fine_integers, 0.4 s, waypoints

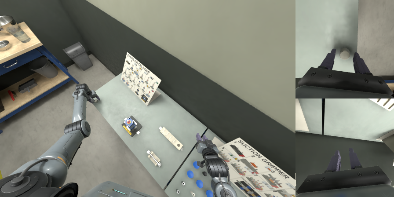R 363 -300 195, 71 0 -71, 0 100 -1, 30. L 473 598 25, 0 0 -100, -71 71 0, 56. Base. Head 15 64. Camera 220 16 872, 42 11 -90, 26 -97 0
36314,-30007,19457,-74,23571,-40,2970,47272,59753,2474,-12032,29013,-23,5585,0,0,0,2622,11171

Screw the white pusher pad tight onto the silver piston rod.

36307,-30015,19439,-75,23572,-41,2970,47247,59752,1885,-12015,29010,-13,2085,-1,0,0,2638,11173
